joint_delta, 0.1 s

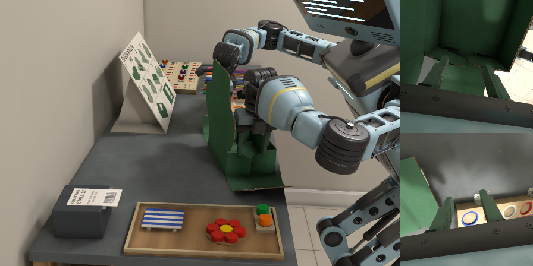R joints 137 40 -101 101 -90 99 -129, 537 -251 65, 4 -28 -96, 14 -95 28, 46. L joints 124 46 -78 114 96 -93 -13, 479 176 85, 4 -13 -99, -99 -16 -2, 60. Torso joints 308. Base. Camera 673 1438 665, -4 -92 -39, -100 3 2

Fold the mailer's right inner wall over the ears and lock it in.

R477496491504476482509500 L493500494502497502501501 B500500500
